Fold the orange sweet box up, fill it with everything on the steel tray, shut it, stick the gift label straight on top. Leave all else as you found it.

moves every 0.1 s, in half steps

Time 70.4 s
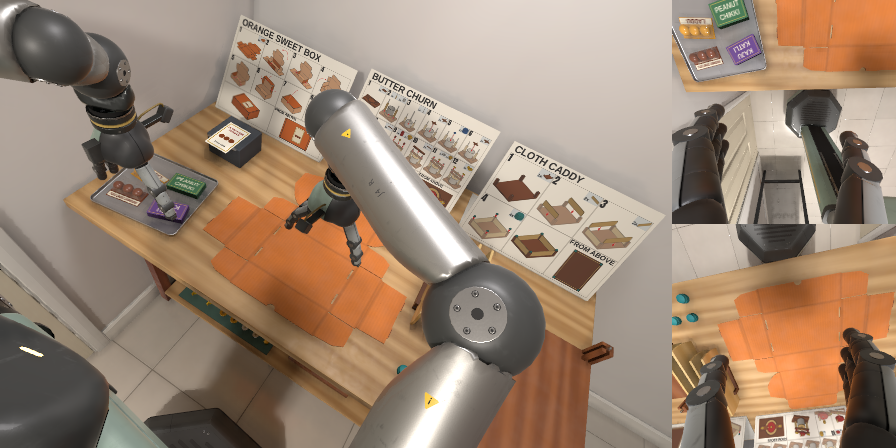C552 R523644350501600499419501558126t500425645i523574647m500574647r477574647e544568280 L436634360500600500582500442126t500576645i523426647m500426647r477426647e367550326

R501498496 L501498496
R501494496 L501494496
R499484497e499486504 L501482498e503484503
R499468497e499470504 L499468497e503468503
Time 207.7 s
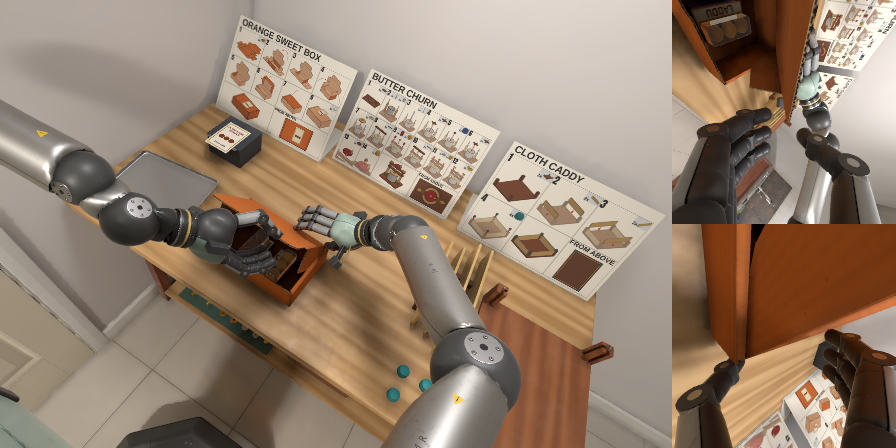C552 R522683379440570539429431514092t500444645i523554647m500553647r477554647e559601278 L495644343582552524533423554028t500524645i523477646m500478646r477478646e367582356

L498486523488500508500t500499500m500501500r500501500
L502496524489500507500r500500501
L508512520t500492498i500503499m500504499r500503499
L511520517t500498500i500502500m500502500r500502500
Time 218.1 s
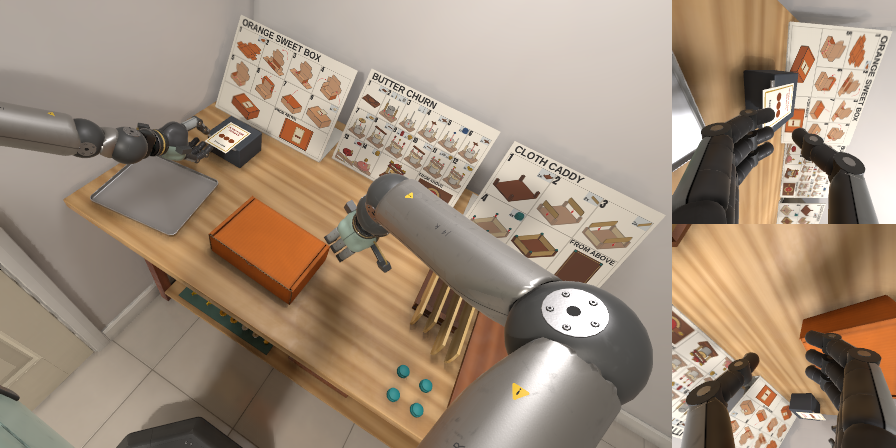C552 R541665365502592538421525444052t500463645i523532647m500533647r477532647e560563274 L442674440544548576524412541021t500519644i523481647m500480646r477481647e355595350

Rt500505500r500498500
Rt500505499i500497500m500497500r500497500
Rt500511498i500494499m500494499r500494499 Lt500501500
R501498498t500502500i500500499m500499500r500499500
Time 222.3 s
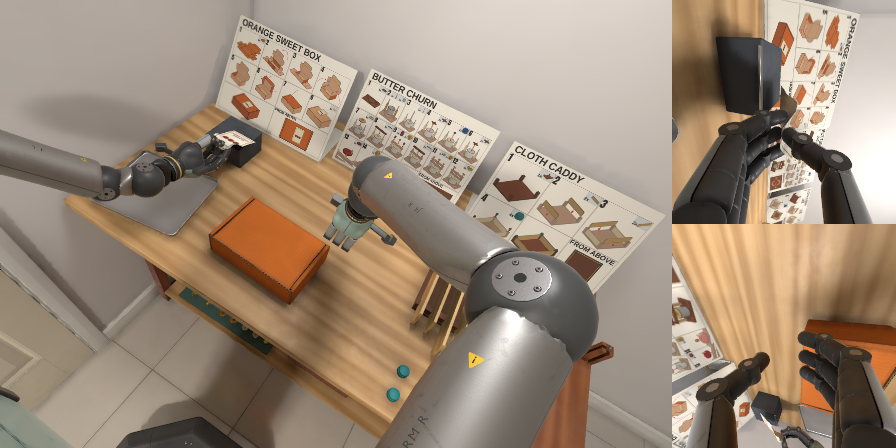C552 R537665373503594535455533417032t500475645i523524647m500524646r477525647e552563281 L454675434550526583514403522000t500507644i523495645m500492647r477496646e364605353

R489498524497464484500i500498500m500499500r500498500e474516524 L547456407481504512500
R490498522497466484500t500513496i500493498m500494498r500493498e474518524 L546468398483504511500
R491498518499468487500t500501500i500497500m500498500r500497500e477516521 L542480392486502510500
R494498511499478491500t500501500i500499500m500500501r500499500e484512513 L539490391488500508500m500506498
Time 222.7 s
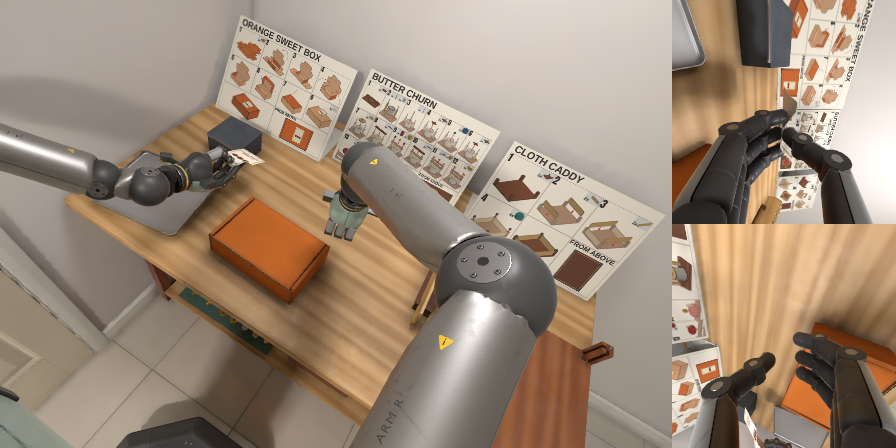C552 R535665378504594534482534408020t500482643i523518646m500520645r477520646e547566286 L464669412549540577522408534000t500507644i523495645m500492647r477496645e359598352

R499498504500490496500t500505499i500497499m500497500r500497499 L539492389489500507500
Rt500498501i500499500m500500501r500500501 L541494385490500505500
Rt500499501i500500501r500500501 L541496385492500505500i500501500
Rt500505499i500497500m500497499r500497500 L541496389492500505500
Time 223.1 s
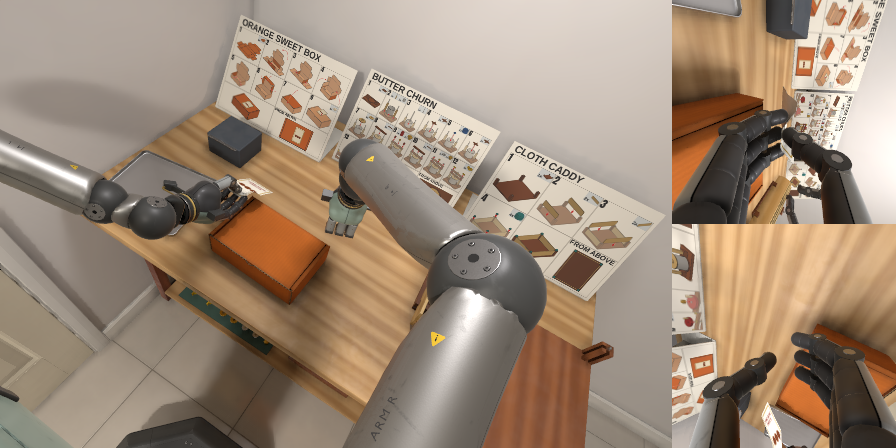C552 R535665379505594534487534407021t500481644i523517646m500520647r477519647e546566287 L472668388547548574526412541000t500507644i523495645m500492647r477496645e364600354

Rt500499501i500501500m500499500r500499500 L542500398492500505500
Rm500498500r500499500 L551506414494500504500
L559514434m500506497
L564520447
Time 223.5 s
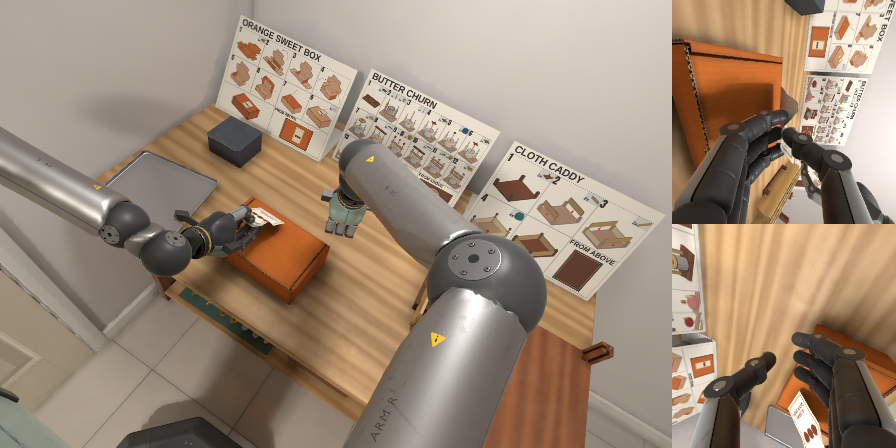C552 R535665379505594534487534407019t500481645i523518646m500518647r477518647e546566287 L483669370546553572529415544000t500507644i523496645m500492647r477496645e377607357

L564520453
L539510470
L511502487
hold
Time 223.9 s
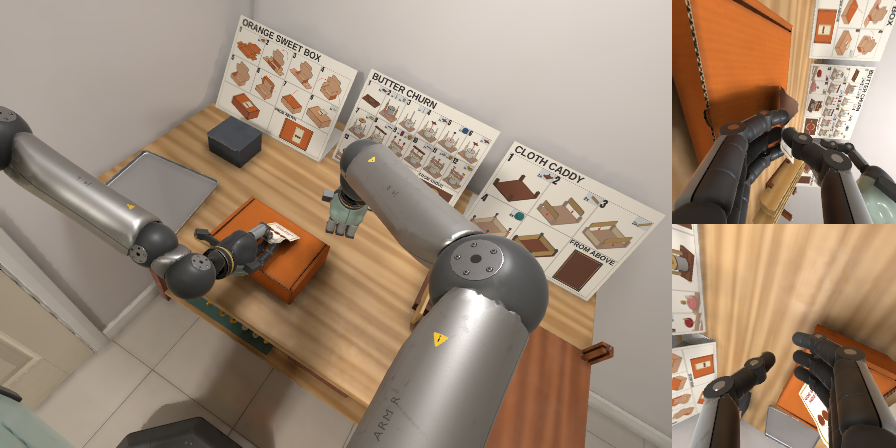C552 R535665379505594534487534407019t500481645i523518646m500518647r477518647e546566287 L492672363546553572529415544000t500507644i523496645m500492647r477496645e387612357

Lt500499500
hold
hold
R467512503494500500500 L501512498497502503500
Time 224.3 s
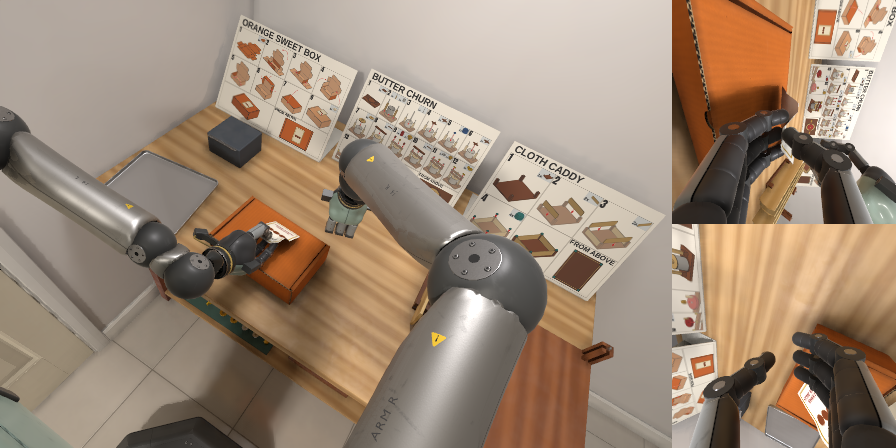C552 R535665379505594534487534407019t500481645i523518646m500518647r477518647e546566287 L492672363546553572529415544000t500507644i523496645m500493647r477496645e387612357

R435524508487500501500 L497522497494502504500
R419528511484500503500 L493528497492500504500
R419526512484500503500 L495526496492502504500
R424530510487500501500 L498526495494502504500
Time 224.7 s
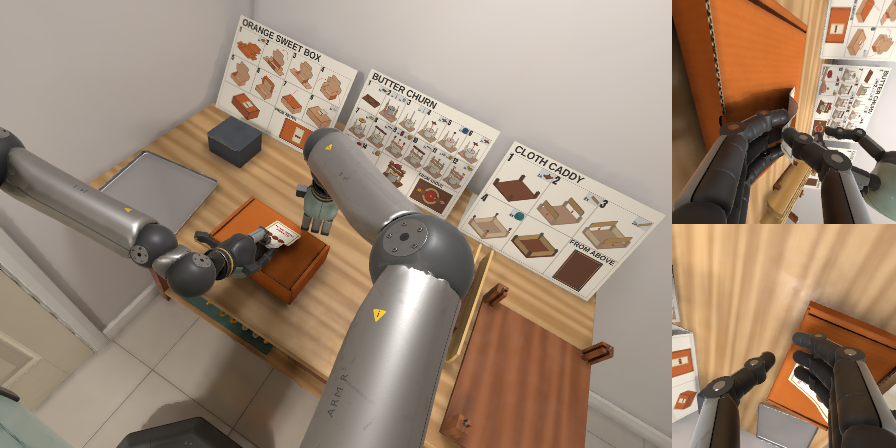C552 R519671382503597523487523404019t500481645i523518646m500518647r477518647e531572295 L491678363545558568532419549000t500507644i523496645m500493646r477496645e383621354

R433532507489500500500e422554533 L500522496494502504500
R449538506493500502500e435560525 L501516496
R461542507e444562518 L500512496497500503500
R477538504500500500500e455550511 Le500514496
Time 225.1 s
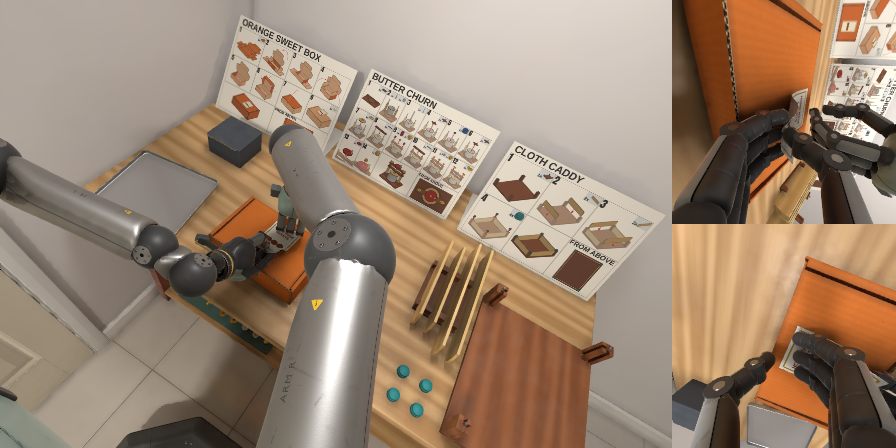C552 R507679384502598518487518402019t500481645i523518646m500518647r477518647e517584301 L491682363544561566534421551000t500507644i523496645m500493646r477496645e383623352

R487532500
R494522498
R499514497
R501516498i500500501
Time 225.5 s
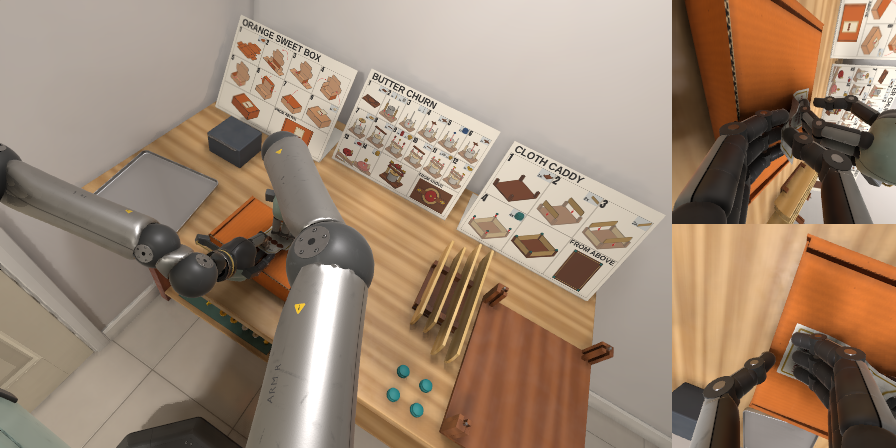C552 R505684385503598517486518403018t500481645i523517645m500517646r477517646e514588301 L491682363543562566534421551000t500507644i523496645m500493647r477496645e382625351

R501516498i500501502m500502501
hold
Ri500502502r500502501
Rm500504502
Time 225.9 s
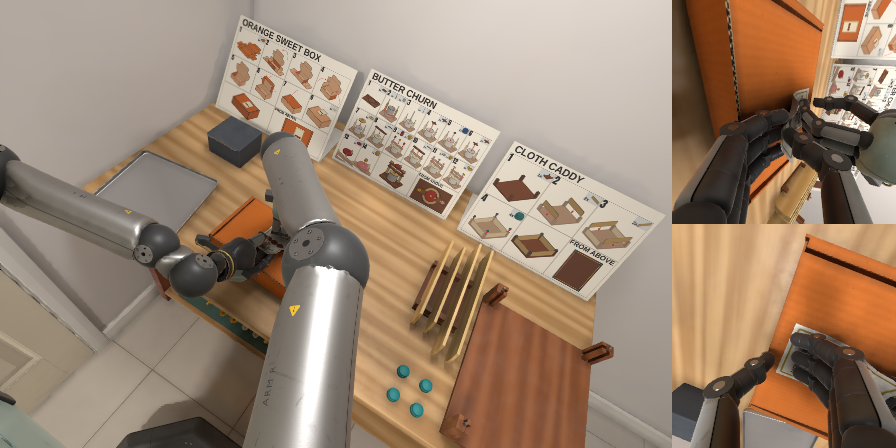C552 R505684385503598517486517402018t500481645i523516645m500516646r477516646e513588302 L491682362543562566534421551000t500508645i523496645m500493646r477496645e382625351

Ri500503503r500503502
Ri500504503 Lm500505498
Rm500505502 Lt500499500m500502499
Ri500504503m500505502r500504501 L502500501t500501500m500499500
Li500499500r500499500
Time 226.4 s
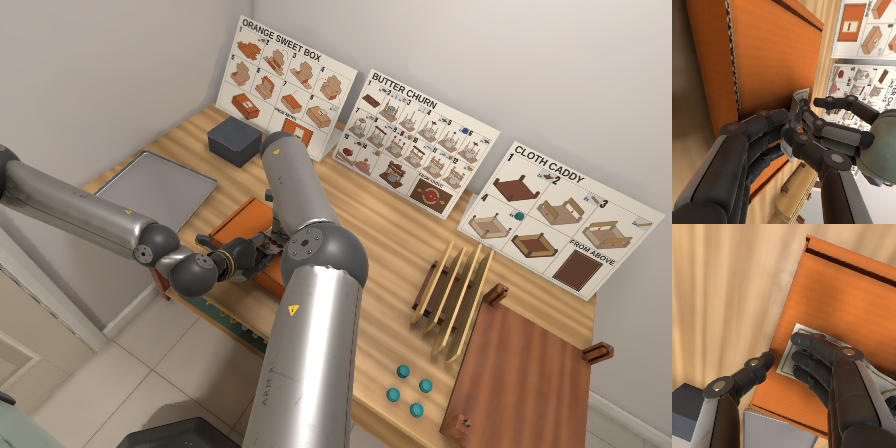C552 R505684385503598517486517402018t500481645i523517646m500516646r477517646e513588302 L491682363544562566534421551000t500508645i523496645m500492647r477496646e382625351

Ri500505503m500506502 L504498500
L511498500495500502500
Rr500504502 L508498501492500505500t500502500i500497500m500498500r500497500
Ri500506503m500506502 L501500503488498508500t500506500i500494500m500493500r500493500
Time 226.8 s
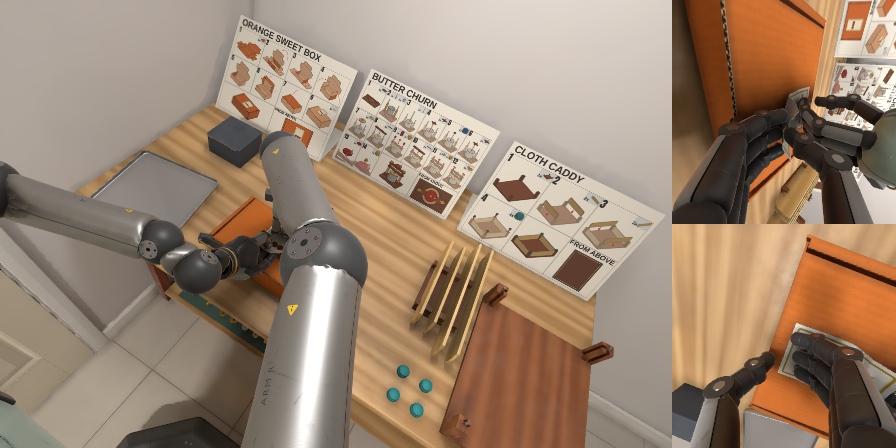C552 R505684385503598517486517402019t500481645i523517646m500517646r477518646e513588302 L492682363542565563536424554000t500509645i523495645m500492646r477495646e381634346

L500498504486498510500t500507500i500491501m500490500r500491501
L496504500488498508500t500506500m500491500
Ri500507503m500506502 L493502495t500504500i500495501m500493500r500495501
L490498492499498502500m500498500
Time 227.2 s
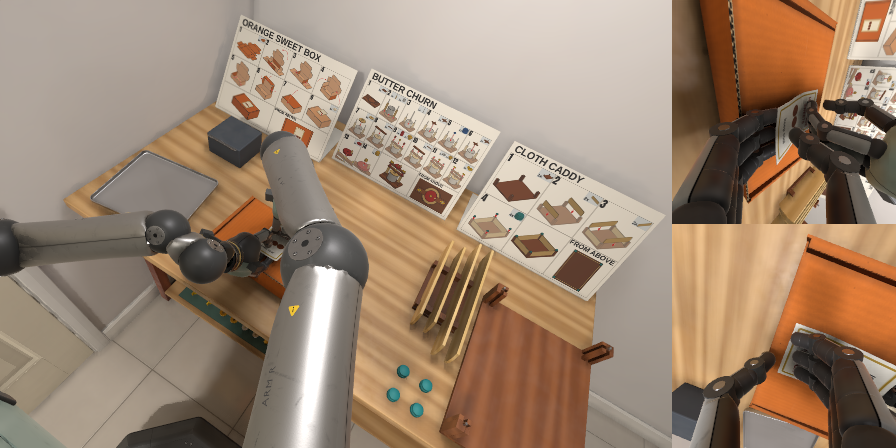C552 R505683385503598517486518402019t500481645i523517646m500517646r477518647e513588302 L491682362538572558539430560015t500515645i523487646m500483646r477487646e384651332

Rm500507502 L492496488m500501500
L495498485i500499500m500502500
Ri500508503 L494498487m500502500
L495500490
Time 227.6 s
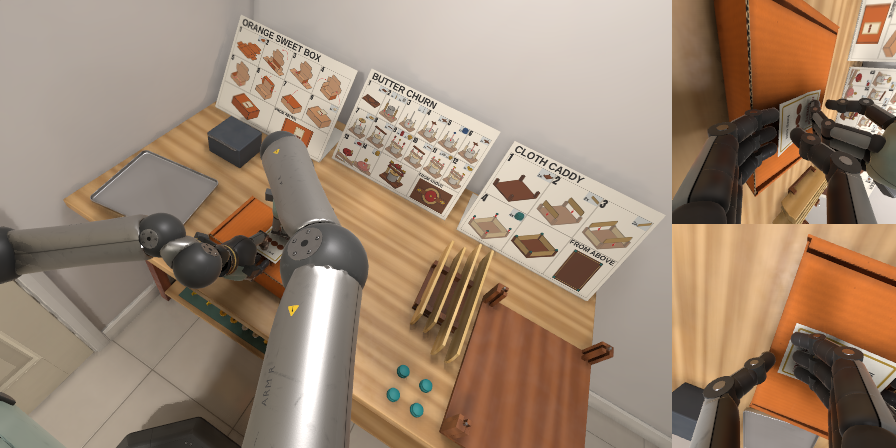C552 R505683385503598517486518402019t500481645i523517646m500518646r477518647e513588302 L489682360538572558539430560015t500516645i523485646m500484646r477486646e383653329

hold
hold
Ri500509503m500507502
hold
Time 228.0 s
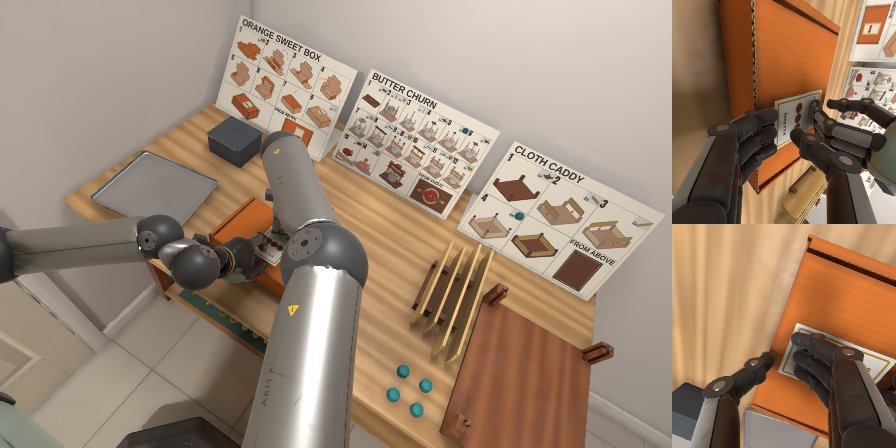C552 R505683385503598517487518402019t500481645i523517646m500518646r477518647e513588302 L489682359538572558539430560014t500516645i523485646m500485646r477486647e383653329

Ri500509504m500507503
L502500501
hold
Ri500509503 L502500501
hold
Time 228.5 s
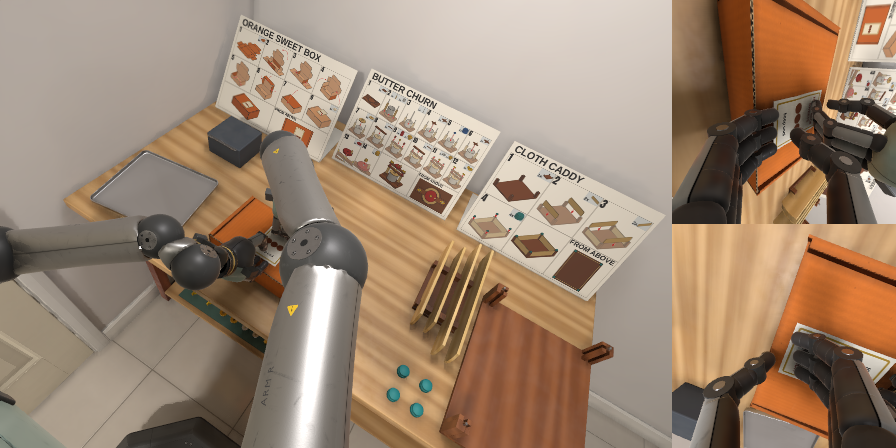C552 R505683385503598517486518403020t500481645i523517647m500518647r477519647e513588302 L489682359538572559539430560014t500516645i523485646m500485646r477486647e383653330

Ri500510503
L497496501t500501500r500499500
R500516496m500507502 L483490506498498499500
L467482520497496497500t500502500i500498500m500499500r500498500
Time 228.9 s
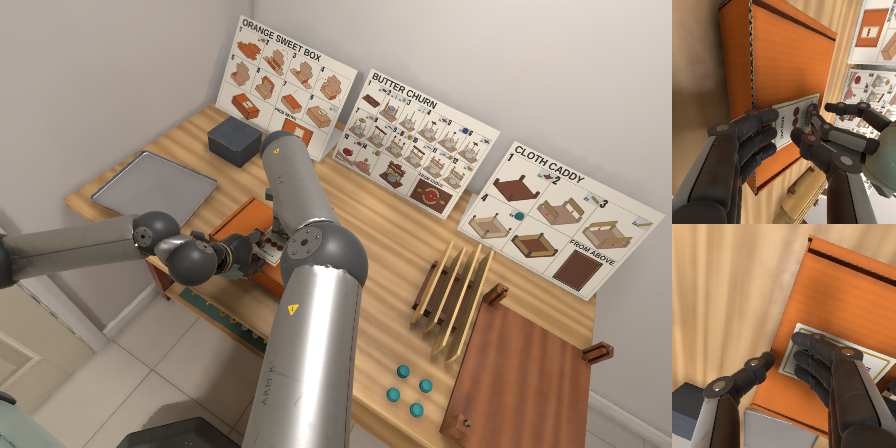C552 R505683385503598517487518402020t500481645i523518647m500518647r477519647e513588302 L486681361538572558538431561015t500517645i523485646m500485646r477485647e382655327

Rr500502500 L458480540496494494500
L454480560492492493500t500502500i500498500m500498500r500498500
L453482570490488492500e529542440
Rm500506502r500501500 L457488569490488492500t500502500i500498500r500498500e534528461
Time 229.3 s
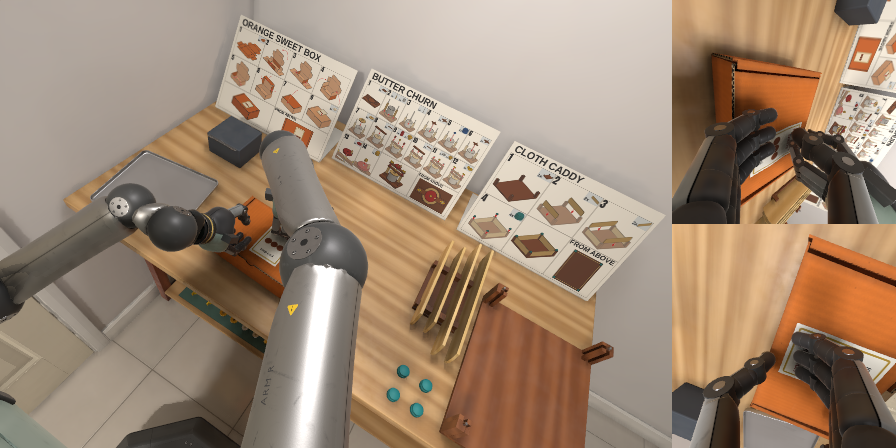C552 R505683385503598517487518403020t500481645i523518647m500518647r477519647e513588302 L476677374538573556529433568018t500519645i523483646m500483646r477483647e383663315

L470496564492490493500r500499500
L484506554495492496500i500499500
Ri500511502r500500501 L499516538
L509526522
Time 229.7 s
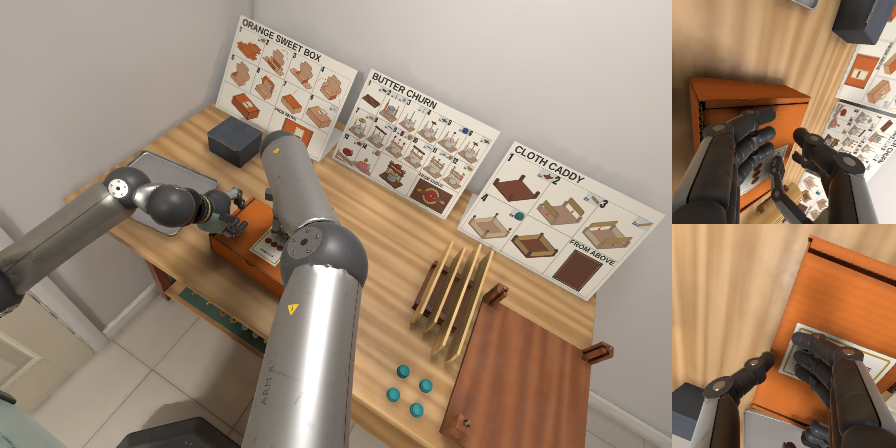C552 R505683385503598517487518402020t500481645i523518647m500518647r477519647e513588302 L474680384538575555525435572019t500520645i523482646m500483646r477482647e382662317

Rr500499500 L509528510
L503524503501500498500
Rm500506501 L500520500
L497520501
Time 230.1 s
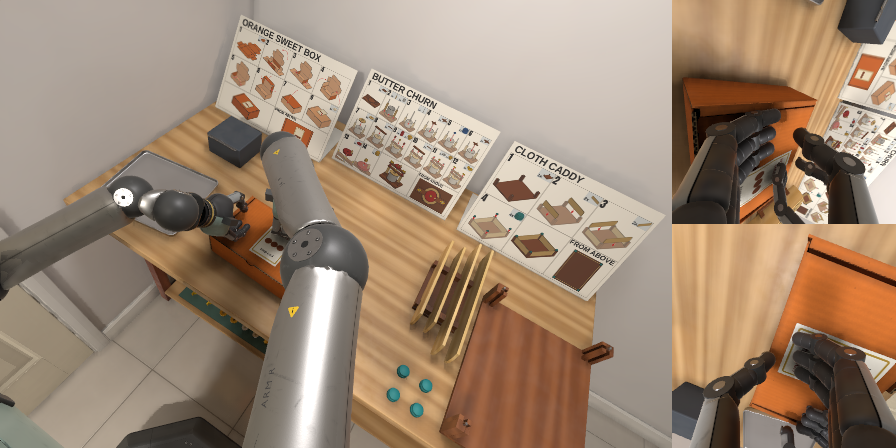C552 R505683385503598518487518403019t500481645i523518646m500518646r477518647e513588302 L475683385538574555524434572018t500520645i523488644m500484646r477482647e377659319

Ri500510503 Li500494502
Li500491503m500497501
Rm500506502 Li500489504
Ri500510504 Li500487504m500496502
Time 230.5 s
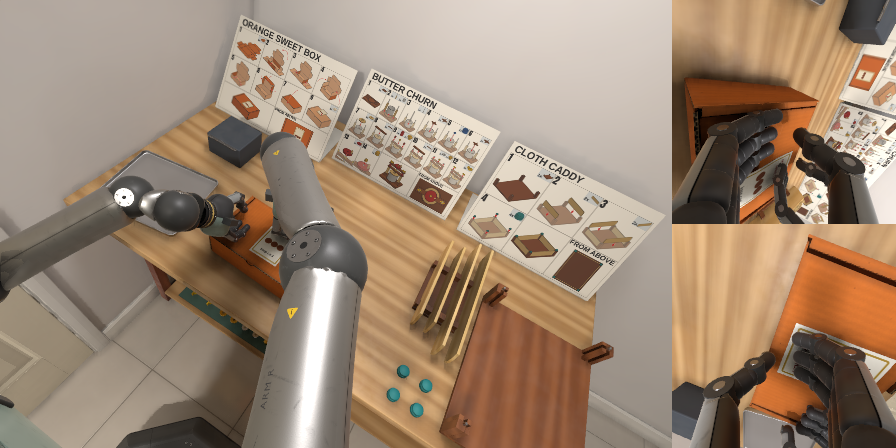C552 R505683385503598518487518403020t500481645i523518646m500518646r477518646e513589302 L475683385538575555524435572017t500520645i523489644m500485646r477482647e378659319

Li500486505m500495502
R494514498504500500500 Li500485505m500495502
R489510502511500500500 Li500483505m500494502
R483510504513500500500 Li500482505
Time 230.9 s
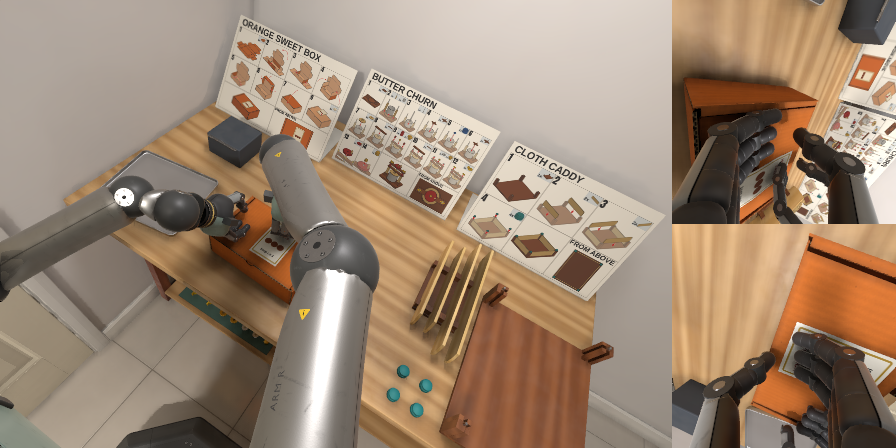C552 R505683385505597522487523404021t500481645i523519647m500520647r477518647e516587301 L475683385537574555524435572018t500520645i523488645m500484646r477482647e378659319

R484510503510500502500m500505502 Li500481505m500494502
R483512494507500503500m500504502 Li500480505m500493502
R481512482m500503502 Li500479505
R474514467506500502500 Li500478505m500493502
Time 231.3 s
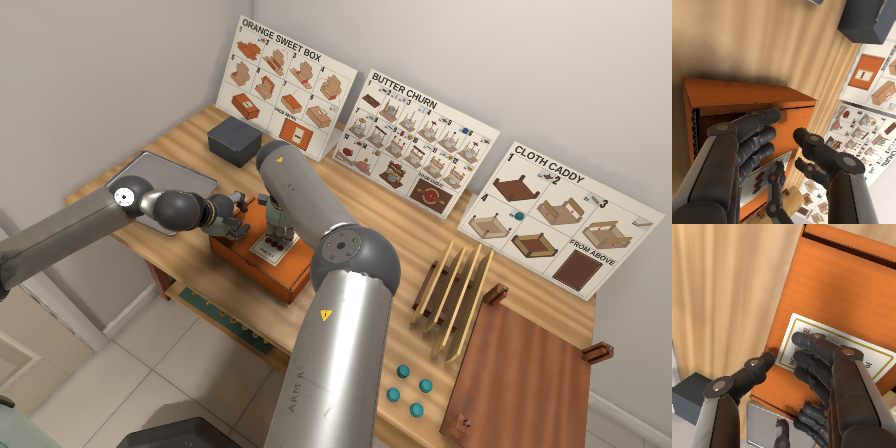C552 R502683383505596527487528405020t500481645i523517647m500518647r477518647e521585300 L475683385538574555524434572019t500520645i523487645m500483646r477482647e378659319

R467512456508500501500 Li500477505m500493502
R466512449507500503500 Li500477505m500493502
R468512448507500503500 Li500476505
R466512447508498501500i500512503 Li500475505m500493502
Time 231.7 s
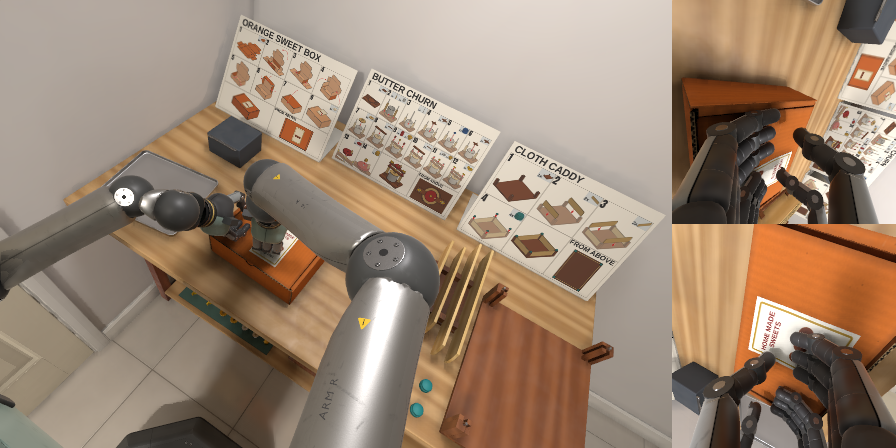C552 R495683373505594534487534407018t500481645i523516647m500516647r477517646e530582297 L475683385538574555524434571020t500520645i523486645m500483646r477482647e377659319

R468510450506500500500i500513503m500508502 Li500474505
R478498462504500501500 Li500473505
R491486478504500501500i500513503m500508502 Lm500493502
R519480507m500504501 Li500472504
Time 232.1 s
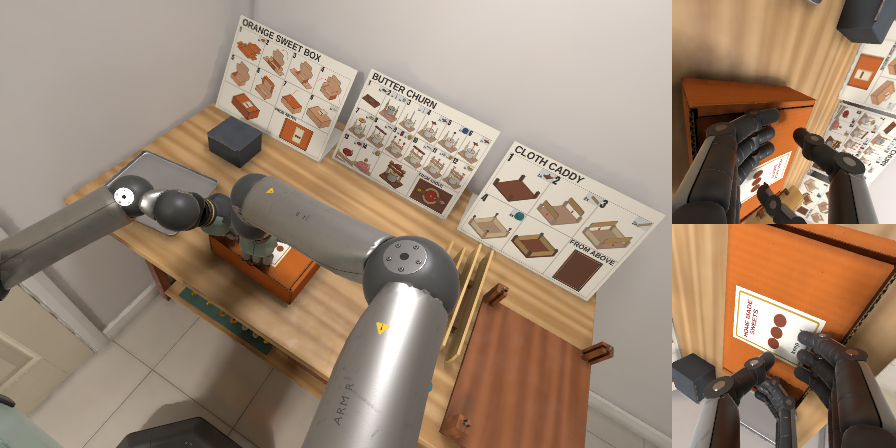C552 R492682367506593538488538408025t500481645i523527649m500523649r477518647e534581295 L475683385538574556524434571020t500520645i523486646m500482646r477482647e377659319

R544480538502500501500i500502500m500497499
R562486557504500500500i500493498m500495498 Li500471504
R570496564504500500500i500490497m500495498
R555508552 Li500471505
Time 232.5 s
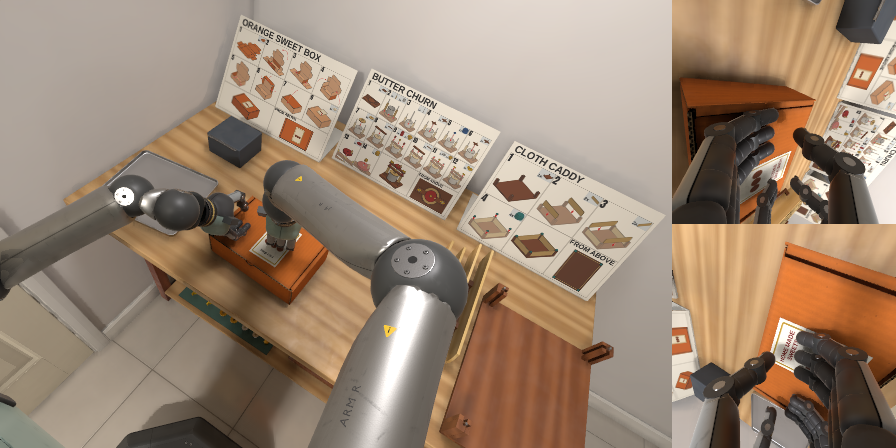C552 R505680379506592540487540409021t500481645i523521647m500519647r477518647e536581294 L475683385538574556524434571021t500520645i523485646m500481647r477482647e377659319

R535518537502500501500 Li500470505
R511522510 Lm500495502
R493520489i500499500 Li500469505
R481512472
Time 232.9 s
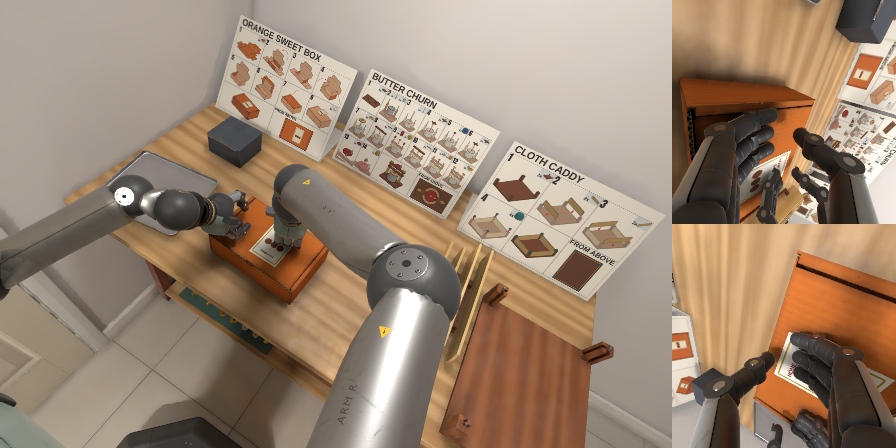C552 R507683380506591540487541410018t500481645i523516646m500516646r477517646e536584295 L475683385538574556524434571021t500520645i523484646m500481647r477482647e377659319

R473510458498500499500e508490495 Li500469504
R469508452i500504501 Li500468504
R467508451496500500500i500505502m500503502 Lm500496501
R467508451m500504502r500503501
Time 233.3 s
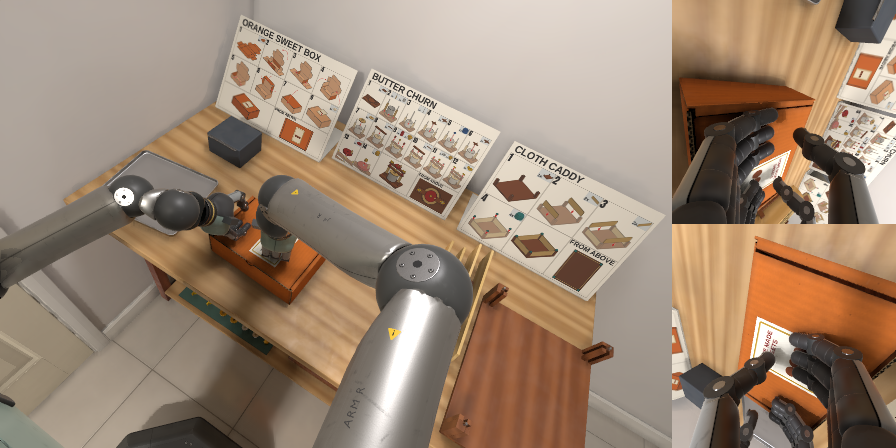C552 R501684371506592539488539409017t500481645i523515645m500515646r477516646e538581294 L475683385538574556525434571021t500520645i523484646m500481647r477482647e377658320

R469508452i500506502r500504501 Li500467504
R475508459497500501500m500505502 Lm500497501
R480508469i500507502m500506502r500505501
R487508482i500508502 Li500466504
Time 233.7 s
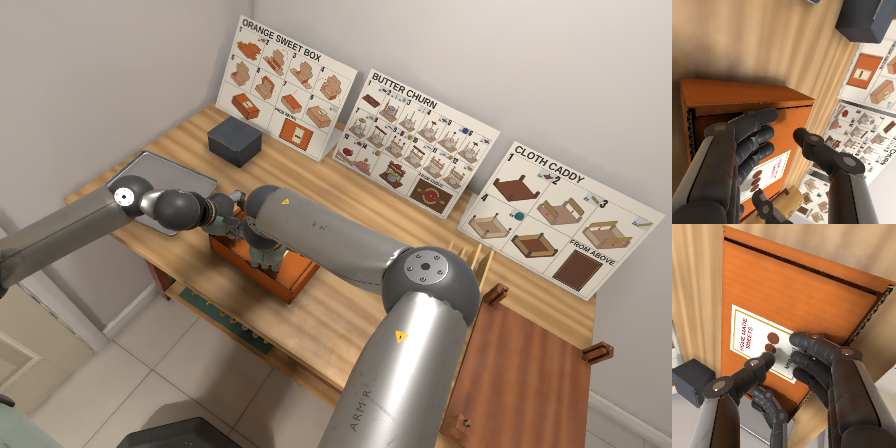C552 R496684363505592538487539409017t500481645i523515646m500515646r477517646e540581293 L475683385538574556525434571021t500520645i523484646m500481647r477482647e377658320

Ri500508503m500507502r500505502
Ri500509503m500508502 Li500465504
Lm500498501
R498506495i500509503m500508502r500505502 L496520499e491502497
R496494494i500510503 L498506499i500464504e503506493
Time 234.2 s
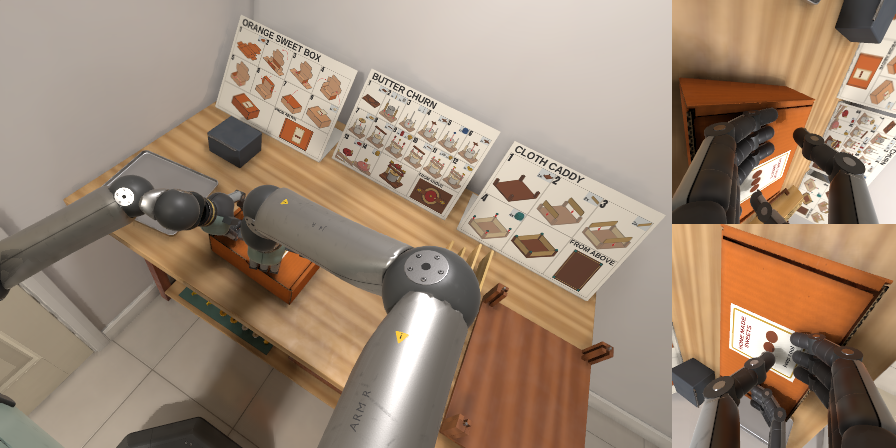C552 R496683363505592538487539409019t500481645i523517646m500518646r477518647e540581293 L475683385538574556525434571021t500520645i523483646m500481647r477482647e377659319

R498476495497500501500 L498488499
R500458496r500501500 L494470498m500501500
R505448493t500498500i500500499m500499499r500499499 L491458497t500501500i500470501m500501499r500498500
R528450483i500496498m500497499 L478456502t500502500i500481500e561514491
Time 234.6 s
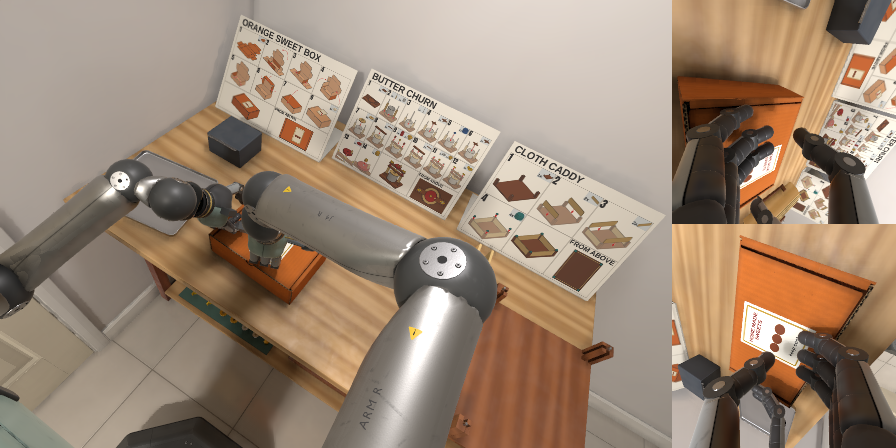C552 R497675363505593537487538408025t500480645i523524648m500523647r477520647e541576291 L474676386538574555524434571022t500520645i523452650m500481647r477482647e385662318

R554458471t500498500i500495498 L465458513i500486497m500498499r500497500e541500509
R578470463t500497500i500499499m500500499r500502499 L454466521t500495498i500493497m500502499r500501499e482470542
R588478458t500498500i500499499m500500499r500501499 L445472528t500505500i500490497m500495500r500495500e431448560
R591482457t500496500i500503500m500503500r500504500e565478439 L439478533i500498498e417442552
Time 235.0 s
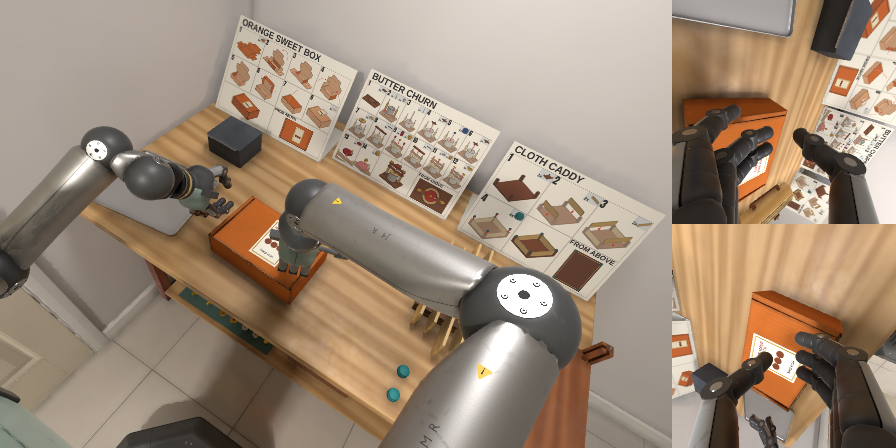C552 R514669355505593537487538408026t500478645i523521647m500521646r477521646e554570281 L463669392538574555524434571024t500521644i523442647m500479647r477479646e382657324

R591482455t500498500i500501500m500501500r500501500 L440478529t500508501i500504499m500494500r500494500e420442538
R591480455t500496500i500504500m500504500r500504500 L448478525i500509499r500496500e432448528
R589482456t500496500i500504500m500504500r500504500 L459484519i500511500e444458518
R558490470 L479490509i500511500e471474510
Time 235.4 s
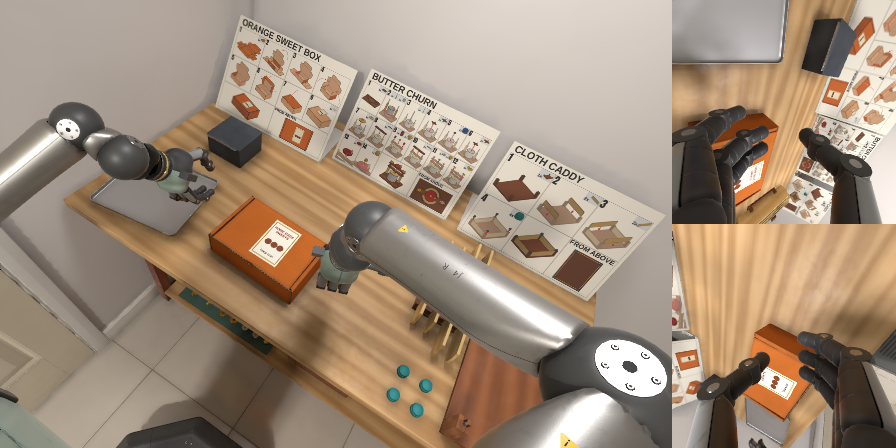C552 R533665346505593537487538408034t500474645i523525647m500525647r477525646e568566266 L452666398538574555524434571035t500527645i523451647m500475647r477474646e366646330

R521496489501500498500 L493496502i500512500
Li500512500
Li500512500
Li500512500
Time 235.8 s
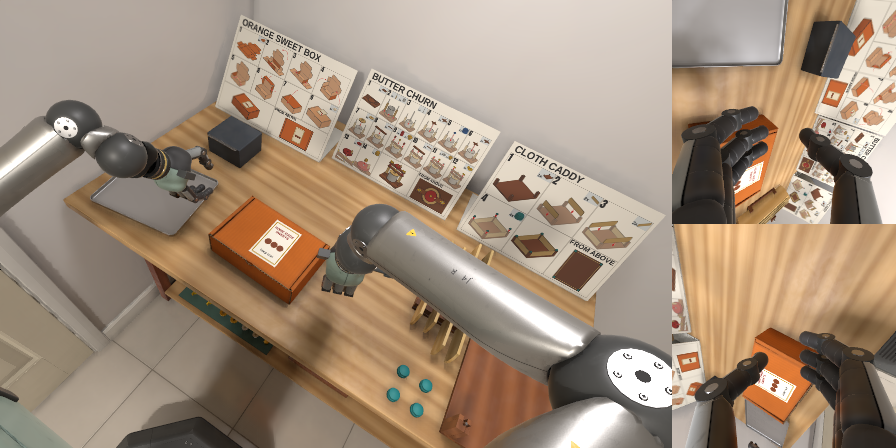C552 R534665345505593537487538408036t500472645i523526647m500526647r477526646e569566264 L452666398538574555524434572035t500527645i523464647m500474647r477474646e365645330

Lt500499500i500508500
L502496494t500495499i500500499m500503500r500503500
L500496494t500501500i500505500m500499500r500500501
Lm500499500r500499500
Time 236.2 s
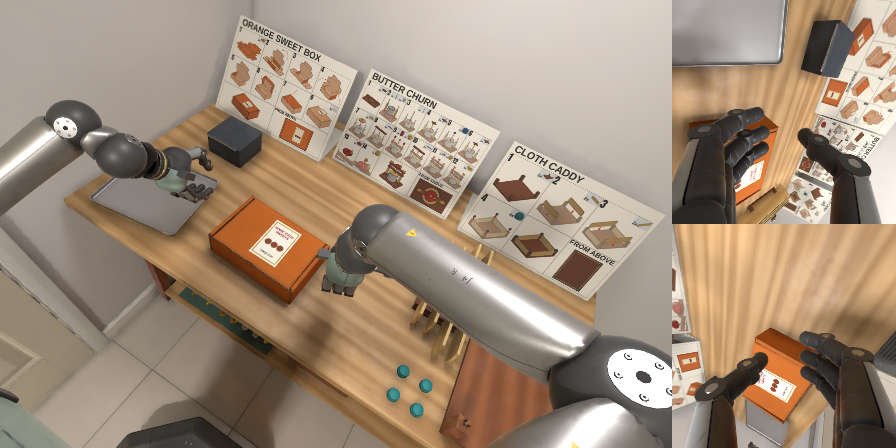C552 R534665345505593537487538408036t500472645i523526647m500526647r477526646e569566264 L452665397538574555524434571033t500525645i523470646m500475647r477475647e365645331

Lr500499500
hold
hold
hold
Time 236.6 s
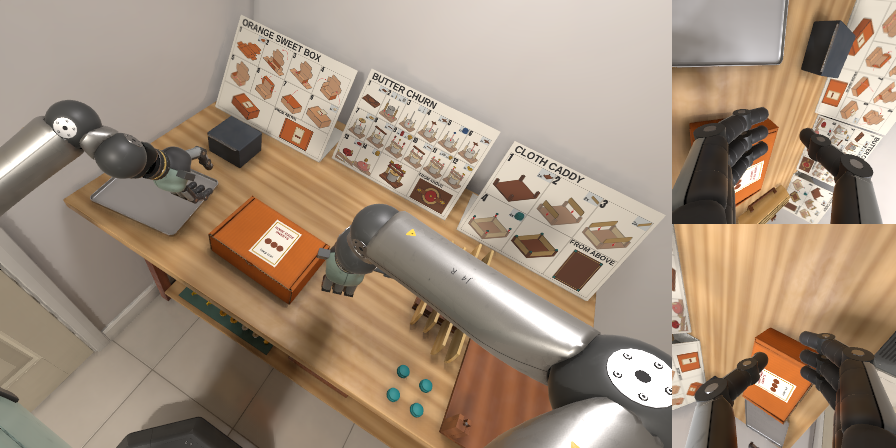C552 R534665345505593537487538408036t500472645i523526647m500526647r477526646e569566264 L452665397538574555524434571036t500527645i523474647m500474647r477474647e365645330

hold
hold
R501498498
hold
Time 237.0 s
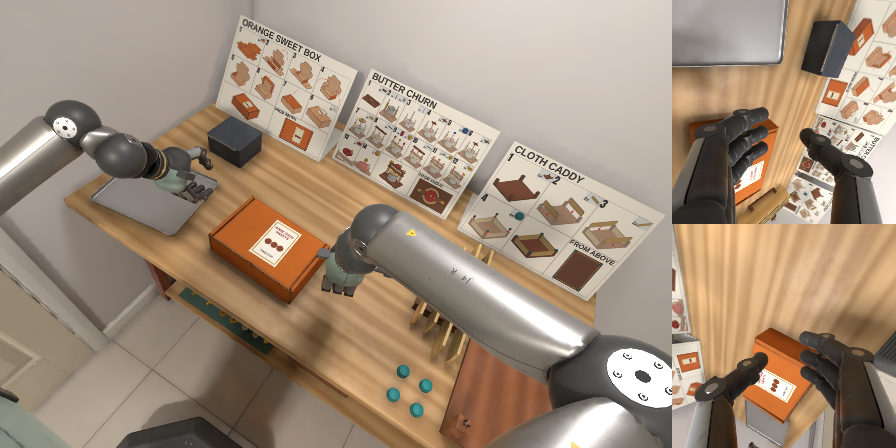C552 R534665345505593537487538408036t500472645i523526647m500526647r477526646e569566264 L452665398538574555524434571036t500528645i523474647m500474647r477474647e365645330

done
